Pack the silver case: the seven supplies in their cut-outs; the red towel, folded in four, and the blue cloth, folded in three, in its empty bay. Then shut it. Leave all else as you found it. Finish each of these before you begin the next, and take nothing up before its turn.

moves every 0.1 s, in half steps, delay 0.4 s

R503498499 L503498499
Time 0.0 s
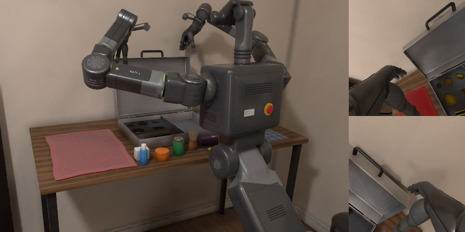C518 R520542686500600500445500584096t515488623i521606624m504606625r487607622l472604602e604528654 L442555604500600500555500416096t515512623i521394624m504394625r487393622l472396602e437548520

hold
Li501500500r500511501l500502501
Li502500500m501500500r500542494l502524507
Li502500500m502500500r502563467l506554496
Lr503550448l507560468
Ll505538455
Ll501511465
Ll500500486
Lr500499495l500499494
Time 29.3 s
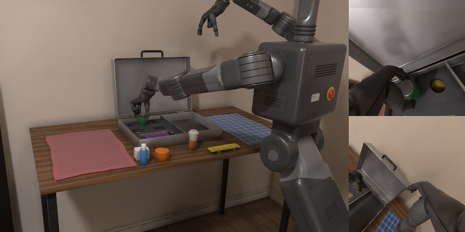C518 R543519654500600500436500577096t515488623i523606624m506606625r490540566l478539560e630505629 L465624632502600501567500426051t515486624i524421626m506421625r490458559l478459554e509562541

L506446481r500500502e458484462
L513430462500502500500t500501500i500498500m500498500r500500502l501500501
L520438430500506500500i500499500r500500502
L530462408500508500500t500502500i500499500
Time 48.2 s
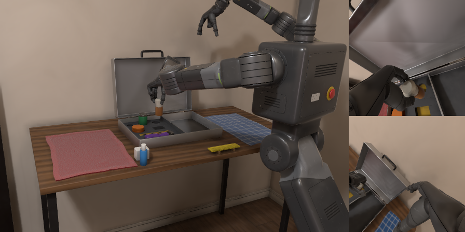C518 R543519654500600500436500577096t515488623i523606624m506606625r490540566l478539560e630505629 L482606638501600499568499426034t515479624i523428625m506432625r490458556l478458551e507556541

hold
hold
hold
L501498498
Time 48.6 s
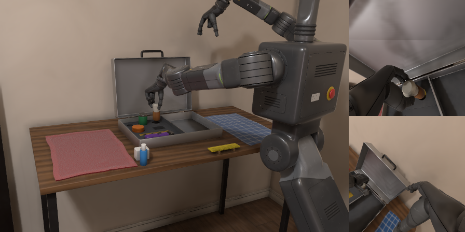C518 R543519654500600500436500577096t515488623i523606624m506606625r490540566l478539560e630505629 L481612641500600500567501426034t515479624i523428625m506432625r490458556l478458551e511558544

hold
L502502496501502498500
L500506496
L498510495
L500508496501500498500
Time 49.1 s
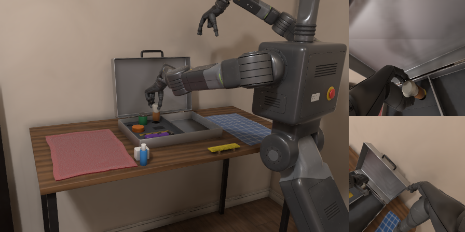C518 R543519654500600500436500577096t515488623i523606624m506606625r490540566l478539560e630505629 L481612641499600500567501426034t515479624i523428625m506432625r490458556l478458551e511558544

L502508496
L502510496
L502510496
L500510496
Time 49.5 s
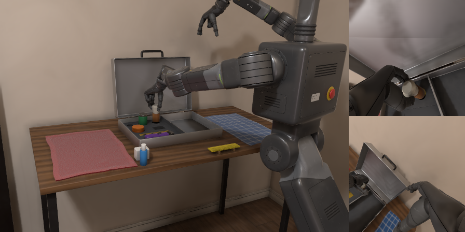C518 R543519654500600500436500577096t515488623i523606624m506606625r490540566l478539560e630505629 L481614640501600501567500425034t515479624i523428625m506432625r490458556l478458551e511559543

L501510498
L502510496
L502508496
L500508496
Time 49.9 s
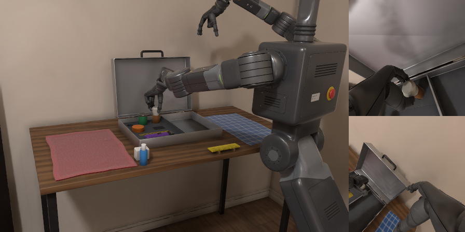C518 R543519654500600500436500577096t515488623i523606624m506606625r490540566l478539560e630505629 L481617640501600501567500425034t515479624i523428625m506432625r490458556l478458551e512560544

L501510498
hold
L502500496
hold
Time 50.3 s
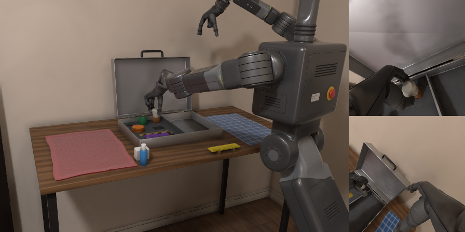C518 R543519654500600500436500577096t515488623i523606624m506606625r490540566l478539560e630505629 L480619640501600501567500425034t515479624i523428625m506432625r490458556l478458551e512561544

L500498496
hold
hold
R498500495499500502500
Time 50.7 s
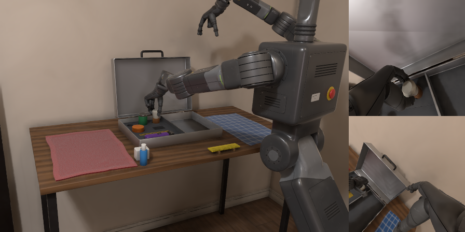C518 R543519654500600500436500577096t515488623i523606624m506606625r490540566l478539560e630505629 L481620640501600501567500425034t515479624i523429625m506432625r490458556l478458551e513562544

R489504491495500506500
R481508485491500511500
R470512480486500518500e496512505
R462514472481500522500e499516506
R455518464474502528500e503522508
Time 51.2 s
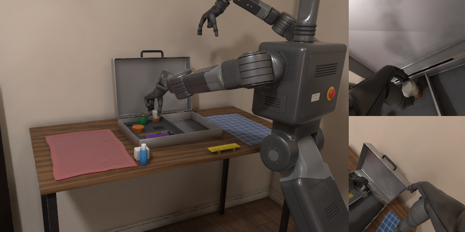C518 R542520654498600499436500577096t515488623i523606624m506606625r490540566l478539560e630505629 L481620640501600501567500425034t515479624i523429625m506432625r490458556l478458551e513562544

R447518457467502534500e498526510
R443516451459504538500e497532512
R440508443451506542500e501536512
R440504438441508544500e503542512
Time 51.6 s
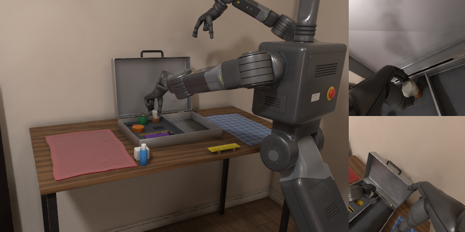C518 R534523648484598485436501577096t515488623i523606624m506606625r490540566l478539560e630509630 L481620640501600501567500425034t515479624i523429625m506432625r490458556l478458551e513561544

R443496435434510545500e503544512
R448486435423512545500e503548512
R455476438414514545500e506550511
R464466449404516543500e509552510
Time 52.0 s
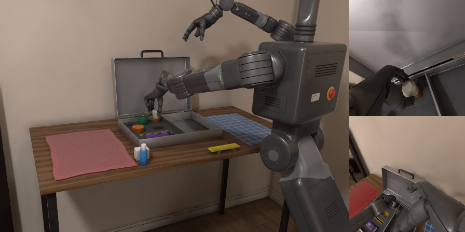C518 R521525637458580457438509578096t515488623i523606624m506606625r490540566l478539560e630515632 L481620640501600501567500425034t515479624i523429625m506432625r490458556l478458551e513562544

R473460462394516540500e509560510
R485446476384514538500e507558508
R499440488372512537500e515556507
R514436502362508535500e515558505
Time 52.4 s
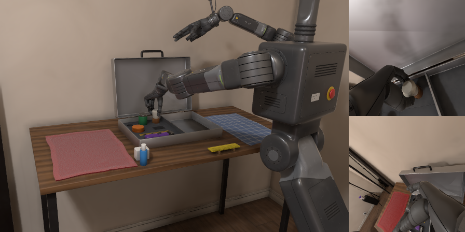C518 R511519624435527429439536571096t515488623i523606624m506606625r490540566l478539560e632525635 L480620640501600501567500425034t515479624i523429625m506432625r490458556l478458551e513562544

R526442520355504531500e516556503
R534458541350502527500
R538484563345500523500
R542514573343498522500
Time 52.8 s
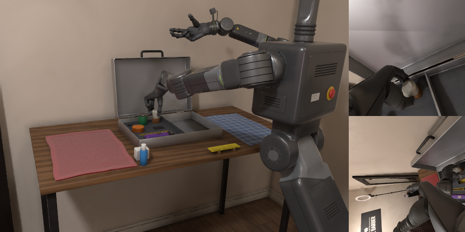C518 R509504622431451446430565529096t515488623i523606624m506606625r490540566l478539560e635536636 L481620640501600501567500425033t515479624i523429625m506432625r490458556l478458551e513562544

R543544581343500522500e520560496
R544572574349502520500e522552495
R543598565351504519500e523546493
R546620549354508518500e524546491
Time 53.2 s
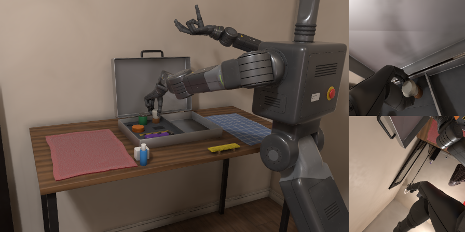C518 R517500637443422524420547462096t515488623i523606624m506606625r490540566l478539560e639546636 L481620640501600501567500425033t515479624i523429625m506432625r490458556l478458551e513562544

R549634533361514517500e524542491
R553644513367520513500e524540491
R555644494375524510500e524536491
R559642476384528505500e522532490
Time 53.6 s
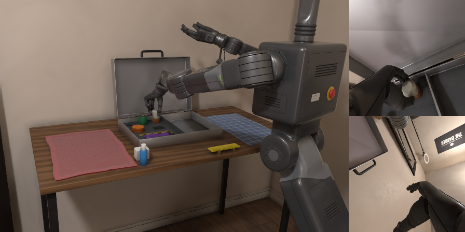C518 R526521653452477584417483447096t515488623i523606624m506606625r490540566l478539560e645555635 L481620640501600501567500425033t515479624i523429625m506432625r490458556l478458551e513561544

R563634462394532501500e520528489
R566622451407534498500e522526490
R567610442415534495500e520522489
R568596441424534493500e520522489
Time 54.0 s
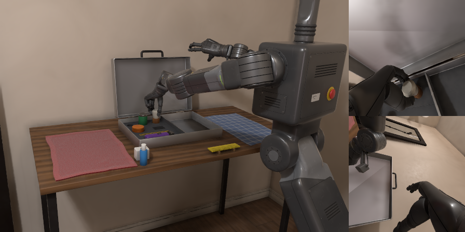C518 R538553654464551578415448494096t515488623i523606624m506606625r490540566l478539560e650563633 L481620640501600501567500425033t515479624i523429625m506432625r490458556l478458551e513562544

R566578442437534489500e515516491
R560568444447532487500e512514492
R556554448454528486500e511512494
R551544455462524487500e510510493
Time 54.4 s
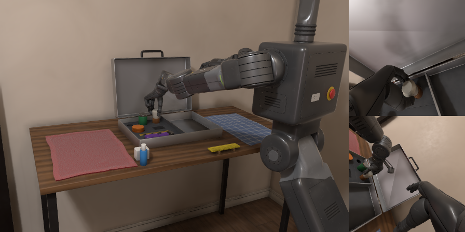C518 R552578642480589541418462543096t515488623i523606624m506606625r490540566l478539560e655568631 L481620640501600501567500425033t515479624i523429625m506432625r490458556l478458551e513561544

R544532460471520487500
R534522469480516491500
R523514478485512493500
R513508486492506494500
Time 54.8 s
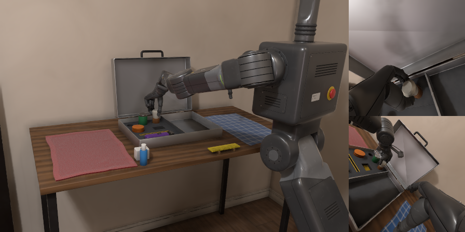C518 R565591630494599511427488568096t515488623i523606624m506606625r490540566l478539560e658571629 L481620640501600501566500425033t515479624i523429625m506432625r490458556l478458551e513562544

R506502492497502497500
hold
hold
hold
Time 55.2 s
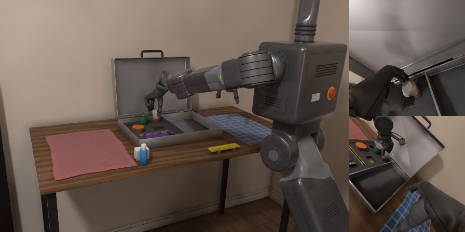C518 R571595626500600500433500574096t515488623i523606624m506606625r490540566l478539560e659572628 L481620640501600501567500425033t515479624i523429625m506432625r490458556l478458551e513561544

hold
R499496497
R498494495
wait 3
L500498496502500501500t501492499i500504500m500503499
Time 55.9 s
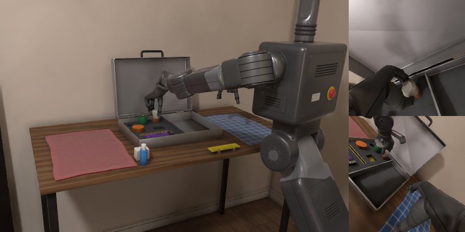C518 R571595625500600500433500575096t515488623i523606624m506606625r490540566l478539560e659572628 L481620640501600501567500425033t515479624i523429625m506432625r490458556l478458551e513561544

Lt500499500i500501500m500501500
Lt500501500i500499500m500499500
R500496496 L501494498t500501500i500498500m500498500
R501486494 L502482496t500502500i500498500m500498500
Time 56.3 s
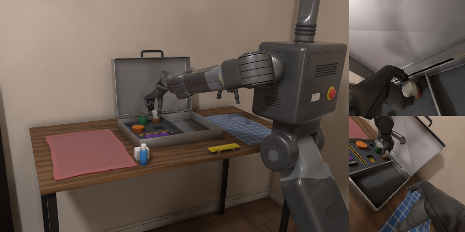C518 R571595625500600500433500575096t515488623i523606624m506606625r490540566l478539560e659572629 L481620640501600501567500425034t515479624i524428625m506432625r490458556l478458551e513562544

R499478488500502500500t500503501i500497501m500497500 L501466492t500502500i500497500m500497500
R495488472500504500500t500504501i500495501m500498500 L499446473t500507500i500493500m500490500r500501502l500501501
R493506453500506500500t500513503i500491503m500493501r500500497l501501498 L499434449500504500500t500507500i500493500m500491500r500502506l501502505e435488440
R491522441500508500500t500503501i501497500m500496500r500500499l500501500 L499442419500506500500t500504500i500496500r500501506l500501504e421494412
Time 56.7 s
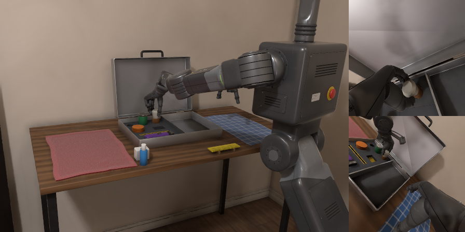C518 R571594625500600500433500575096t515488623i523606624m506606625r490540566l478539560e658572629 L481619640501600501567501425038t515481625i524426626m506430625r490458556l478458551e512562544

R492530439500508500500t500508501i500497500m500497500l500500499 L500462397500508500500t500500499i499500500l500501503e424504396
R492534439500508500500t500518502i500492501m500493500r500500498l500500498 L499474385498510499500t500498500i500501500r500500502l500500502e432508387
R493534442500508500500t500501499i500503498m500496500r500500501l500500501 L499478384498510499500t500499500i500501500r500500502e442504389
R492532444500508500500t500496498i501502497m500496499 L500478386498510499500r500500502l501500502e454498392
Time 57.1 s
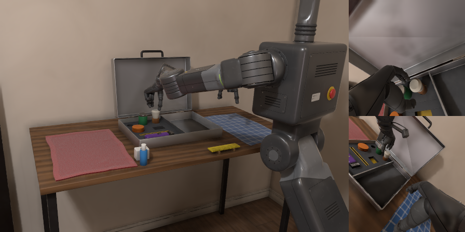C518 R570594617500600500436500577088t515497625i523599627m506600626r490540565l479539559e653574628 L481608632500600502565502424053t515488625i524419626m506421625r490460561l478460555e501560532

R492532444500508500500t500493498i501502497m500496500 L503478385498510499500r500500502e462494389
R492532444500508500500t500500499m500496500 L501476389498510499500r500500502l500500502e470488390
R495534443501508498500t500508500i500503500m500495500r500500499l501500499 L501478384499508497500l500500502e475484388
R494534445500508500500t501522499i499496501m500489499r500500497l501500497e463528475 L500476386498508499500
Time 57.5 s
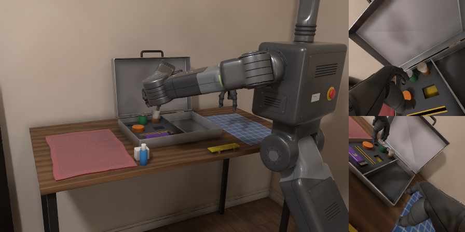C518 R568602606500600500441500581078t515502625i523594628m506595625r490540565l478539559e646581624 L480604609499600502560502420052t515486624i524420626m506420625r490460564l478460557e488561509

R494534445500508500500t500502500i500496500m500496500r500500501l501500500e461506489 L500478386498510499500
R494534445500508500500t500499500i500492499m500497500r500500501l500500501e451476507 L500478386498510499500
R494532445500508500500t500505500i500501500m500496500l500500501e440456517 L501478389498510499500
R494532445498508499500t500501500i500501500m500498500e432452515 L502478393498508499500
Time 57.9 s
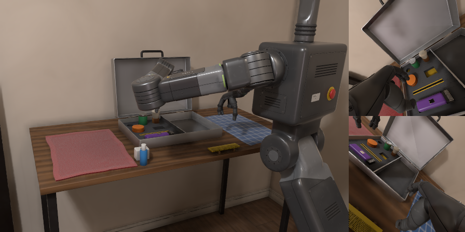C518 R566609594500600500445500584066t515509625i524593626m506588625r490540565l479539559e639588619 L480599586499600502555502417052t515486624i524420626m506420625r490460566l478461559e483558487

R495534447498508499500t500503500i500497500m500495501e430460504 L503480405498508499500
R496538450500508500500i500491499m500497500e438478492 L503484429498506499500
R496542455500506500500t500503500i500501500m500498500e449496482 L503486453498504499500
R499540469500504500500t500515498i500497500m500493498r500500498l500500498e471508481 L503492479
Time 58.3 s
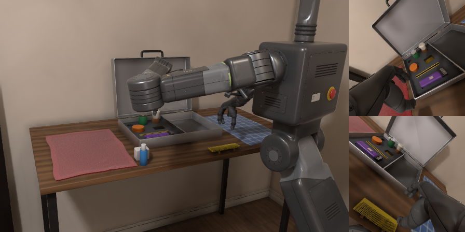C518 R564616583500600500450500587057t516514625i524589626m506583625r490540566l479539559e627581621 L480595564499600501550501413052t515486624i524420626m506420625r490460566l478461559e485551463

R500534485t500501500i500497500m500499500r500500501l500500501e490512487
R502520496i500497500r500500501l500500501 L502498501
Rt500495501m500502501 L502500501
Rt500497500i500498500m500501500
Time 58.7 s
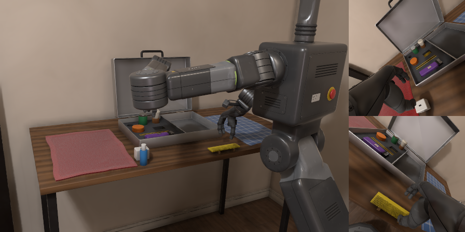C518 R563624574500600501454500589049t515517624i524585626m506579625r490540565l479539559e617579618 L480593553500600501547501412052t515486624i524420626m506420625r490460566l478461559e488546452

hold
hold
hold
hold
R505500504 L503498503
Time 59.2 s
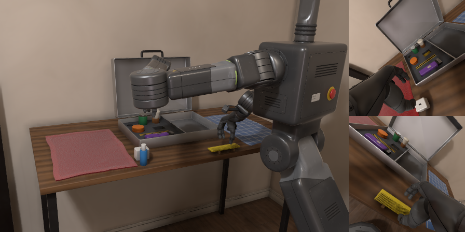C518 R563627573500600500454500589049t515515625i524581626m506579625r490540566l479539560e617580617 L480593553500600500547500412052t515486624i524420626m506420625r490460566l478461559e488546452

hold
hold
hold
R501506503
R503516503
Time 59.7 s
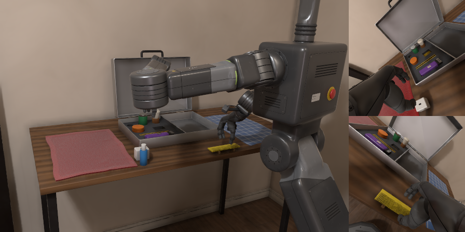C518 R564627574500600500454500589050t515514625i524580626m506579625r490540566l479539560e618580618 L480593553500600500547500412052t515486624i524420626m506420625r490460566l478461559e488546453

R505528504498502499500
R505534504
R504532502
R502522501
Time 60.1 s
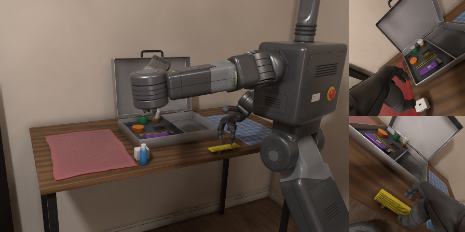C518 R564629574500600500454500589050t515514625i524580626m506579625r490540566l479539560e618581618 L480593553500600500547500412052t515486624i524420626m506420625r490460566l478461559e488546453

R501512498
hold
hold
Rt500503500i500497500m500498500
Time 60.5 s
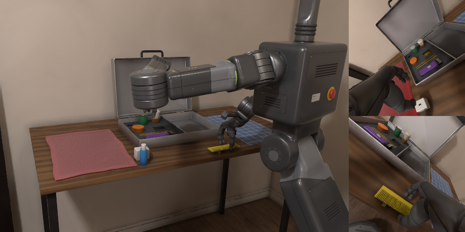C518 R564635574500600500455501589050t515514625i524580626m506579625r490540566l479539560e620583617 L480593553500600500547500412052t515486624i524420626m506420625r490460566l478461559e488546453

Rt500505500i500495500m500495500
Rt500505500i500495500
Rt500505500i500494500m500495500
Rt500504500i500494500m500495500
Rt500504500i500494500m500495500
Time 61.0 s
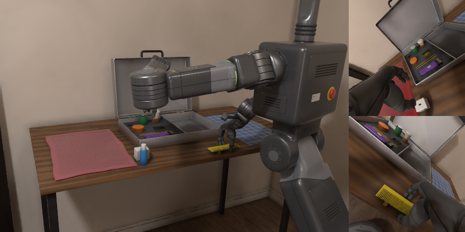C518 R564635574500600500455501589045t515517625i524577626m506577625r490540566l479539560e620583616 L480593553500600500547500412052t515486624i524420626m506420625r490460566l478461559e488546453

Rt500499500i500499500m500495500
Rt500505499i500497499m500499499r500500499l500500499
Rt501512498i500495499m500498499r500500497l500500497
Rt501517496i499493498m500496498l501500497
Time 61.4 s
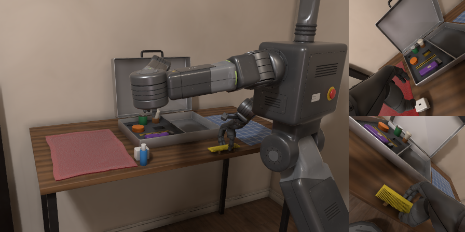C518 R564635574500600500455501589035t515520625i524571626m506571625r490540566l479539560e620583616 L480593553500600500547500412052t515486624i524420626m506420625r490460566l478461559e488546453

Rr500500497
Rt501515497i499491498m500493498r500500497l501501498
R502496501t501514497r500500497l501500498 L502496501
R501484503501500503500r500500497l500500498 L504486502
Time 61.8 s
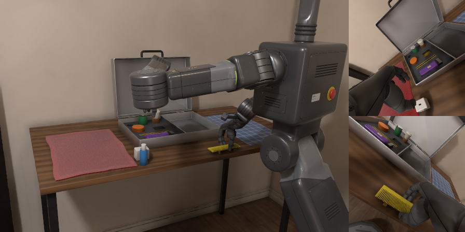C518 R564635574500600500455501589034t515522624i524570626m506571625r490540564l479539557e620583616 L480593553500600500547500412052t515486624i524420626m506420625r490460566l478461559e488546453

R499470506503500503500r500500497l500500498e491484509 L507474510498500499500
R492452518510496507500e485472515 L523474532494498495500t500495500i500503500m500503500
R482442531517494512500r500501498l500501498e483462519 L537480560487494490500t500498500i500502500
R472446547525492518500 L551492582482492487500t500497500m500502500
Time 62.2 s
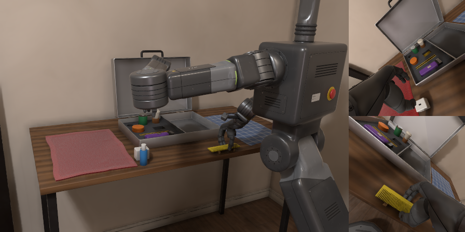C518 R564634574500600500455500589033t515522624i524570625m506571625r491540560l479540555e620583617 L480592553500600500547500412052t515486624i524420626m506420625r490460566l478461559e488546453

R468456556529490519500 L555498593480490487500t500493499i500504499m500504499r500500498l501500499
R468464558530490520500r499501499l500501499 L557504593480490487500t500500499i500501500m500501500r500500501l501500500
R467464555531490523500e496462518 L560504592480490487500t500496500i500503500m500503500r500501500
R467464555533490524500e498460519 L560504590480490487500t500500501r500500501
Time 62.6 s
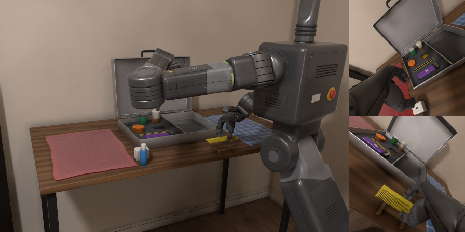C518 R560624580492599511453487587033t515522624i524570625m506571625r491541558l479541553e618576620 L487588563506600493550491414047t515484624i524422626m506423625r490460566l478461559e483550469

R468466556531490523500r500501499l500500499e501462518 L560504590480490487500t500499500i500501500m500501500
R468466556531490523500e503464517 L560504592480490487500t500494499i500504499m500503499r500500499l500500499
R468466556531490523500e504468515 L559504590480490487500t500496500i500505500m500505500r500500501l500501500
R468464558531490523500e505468513 L560504590480490487500r500500501
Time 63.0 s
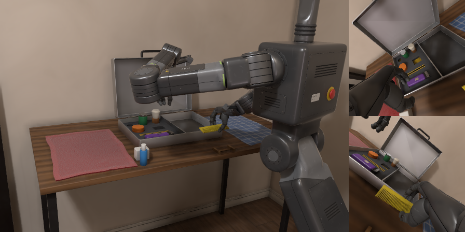C518 R552617593476592530450462578033t515522624i524570625m506571625r490541557l478542552e617569624 L498589581517596479554473420039t515480624i524425625m506426625r490460566l479461559e483552497

R468466558532490521500e506472511 L559504590482490487500t500498501i500503501m500504501r500500501l500500501
R468466556532490521500e511482509 L554504585483490488500t500499500i500501500m500501500
R468470552528490521500e521500507 L548504574484490491500t500494499i500503499m500503499r500500498l500499499
R475474541523492517500e519504506 L537502554488494492500t500499500i500501500m500501500r500500499l501500500
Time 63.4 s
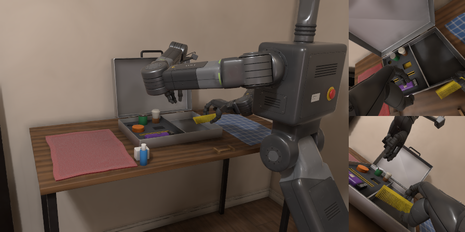C518 R544610605460579547453438563033t515522624i524570625m506571625r490542556l478541551e618562627 L510591600529590467555456429031t515476624i524430625m506430625r490460566l479461559e492551522

R482480529517494512500 L524500535494496495500t500495499i500503500m500503500l500500499
R490488513510496507500 L509498515t500501500i500501500m500500501r500500501l500500501
L503498503500498500500t500497500m500501500
Lt500502501m500499500
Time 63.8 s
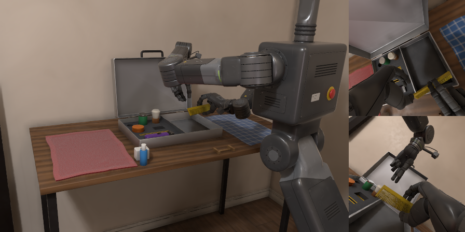C518 R537604617447562558459421547033t515522624i524570625m506571625r490542556l478541551e621560629 L520591615537583458555444438025t515472624i524432625m506433625r490460565l479461559e505548542

L500498496500500500500
hold
hold
hold
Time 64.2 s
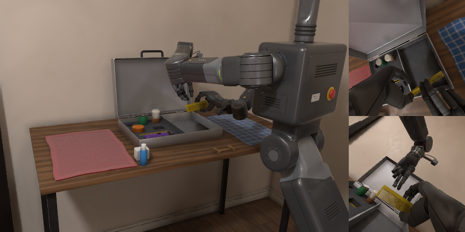C518 R536602619444558560461418542033t515522624i524570625m506571625r490542556l478541551e622560629 L522591617539582458556443440023t515471624i524433625m506434625r490460566l479461560e508548544

L500498496
R500498496
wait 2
Rt502515497r500501499
hold
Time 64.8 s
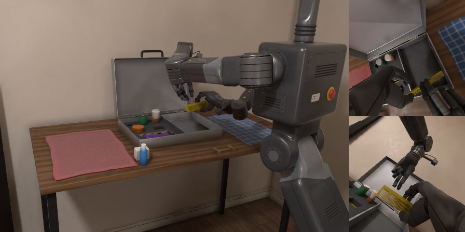C518 R536602619444558560461418542033t515522624i524570625m506571625r490542556l478541551e622560629 L522591617539582458556443440025t515473625i524433625m506433625r490460566l479461560e508548544

L502504496t500498500i500499501
R501496498 L505516494501500498500t500494499i500501500m500502499r500500499l500500499
L511526490499498497500t500497500m500502500l500501500
L514530484499498497500t500498500m500501500
L514530484t500494498i500504499m500503499r500500499l501500499
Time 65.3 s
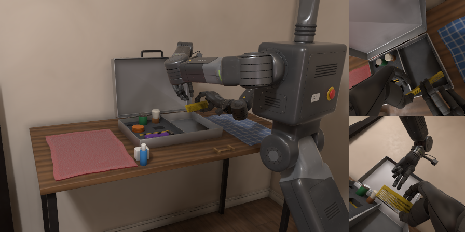C518 R536602618444558560461418543033t516522624i524570625m506571625r490543556l478541551e622560629 L522592617539582458556443440025t515473625i524433625m506433625r490460566l479461560e508548544

L514528484t499500500i500501500m500499500r500500501l501500500
L512518488t500496499i500501500m500502500r500499500l500499499
Lt501493498i499502499m500504499r500500498l500500498
Lt500503501i500500501m500501501r500500501l500500501
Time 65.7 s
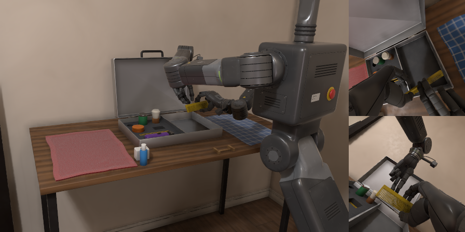C518 R536602618444558560461418543033t516522624i524570625m506571625r490543556l478541551e622560629 L524597615540581458555442440019t515469624i524434625m506435625r490460566l478461560e507553542

Li500500501m500499501r500500501l500500501
Lt499501502i501502501m500503501
Lt500496500i500505500m500505500
Lt500494500i500506500m500506500
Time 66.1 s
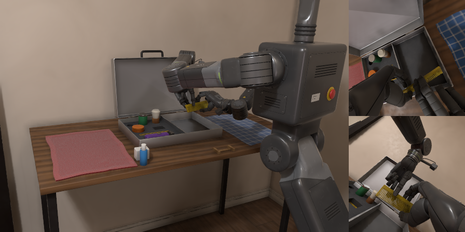C518 R536602618444558560461418542033t516522624i524570625m506570625r490543556l478541551e622560629 L525601613540581458555442440010t516463623i523437624m506438624r490460564l479461558e506555541

Lt500494500i500506500m500505500
Lt500495500i500506500m500505500
Lt500499500i500506500m500501500
Lt500496499i500502499m500502499
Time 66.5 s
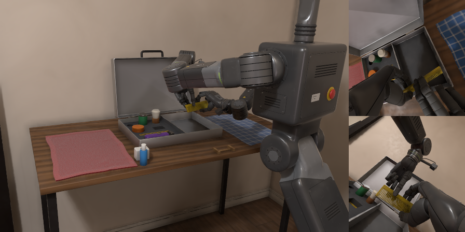C518 R536602618444558560461418543033t516522624i524570625m506570625r490543556l478541551e622560629 L525601613540581458555442440009t515465625i524440626m506441625r490460566l478461559e506554541

Lt501490497i499503498m500504498r500500499l500500499
R501498498 Lt501484494i498505497m499506497r500500497l501500497
Lt502482493i498507497m499508496
Lt502484494r500500497l501499497
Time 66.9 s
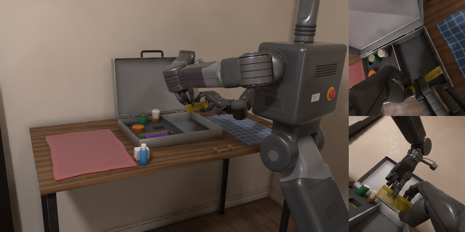C518 R536602618444558560461418542033t516522624i524570625m506570625r490543556l478541551e622560629 L525600613540581458555442440004t515463625i524445626m506444626r490460566l478461559e506554541

Li499508497r500500497l501500498
Lr500500497l500500498
Lr500500497l500500498
hold
